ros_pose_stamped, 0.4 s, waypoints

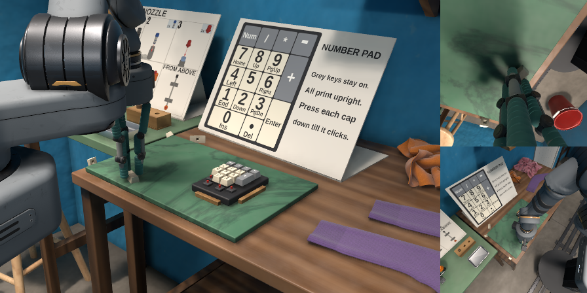R 440 45 813, -1 0 -100, -54 -84 0, 18. Camera -237 -482 1197, 83 41 -37, 44 -90 1
pose: {position: {x: 0.4403, y: 0.0445, z: 0.8127}, orientation: {x: -0.960, y: 0.281, z: 0.003, w: 0.001}}
gripper: {position: 0.0183}

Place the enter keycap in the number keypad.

pose: {position: {x: 0.4406, y: 0.0436, z: 0.8222}, orientation: {x: -0.958, y: 0.285, z: 0.003, w: 0.001}}
gripper: {position: 0.0129}
